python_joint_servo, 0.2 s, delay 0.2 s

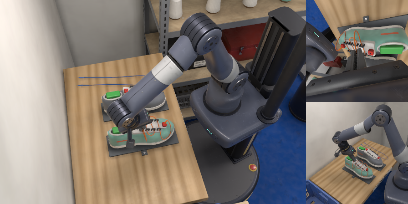R joints -4 35 82 -7 85 -71, 445 1 173, -38 -15 -91, 91 -25 -34, 5. Torso joints 540. Base. Camera 706 562 1239, -27 -49 -83, -88 48 0
arm.servo_j([-0.074, 0.619, 1.436, -0.126, 1.492, -1.241])
arm.gripper.move(0.005)
torso.move(0.540)
base.move(0.000, 0.000, 0.000)

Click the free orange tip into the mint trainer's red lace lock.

arm.servo_j([0.226, 0.551, 1.490, 0.304, 1.422, -1.830])
arm.gripper.move(0.006)
